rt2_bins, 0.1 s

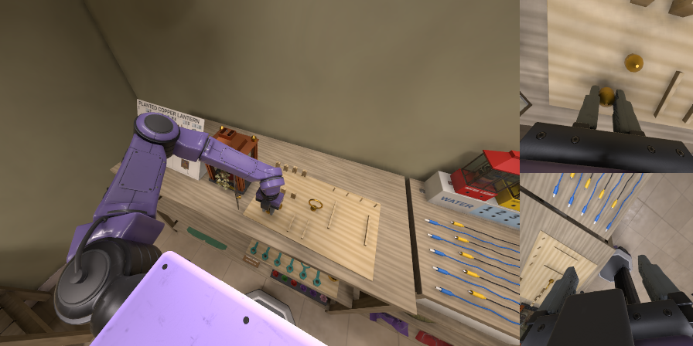R 462 -480 400, 0 0 -100, -71 -71 0, 94. L 447 153 44, 1 0 -100, -1 -100 0, 24. Base. Head 26 50. Camera 120 33 693, 58 28 -77, 44 -90 0

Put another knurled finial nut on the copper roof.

0 128 128 128 128 128 128 0 130 136 145 128 128 152 255 128 128 128 128 128
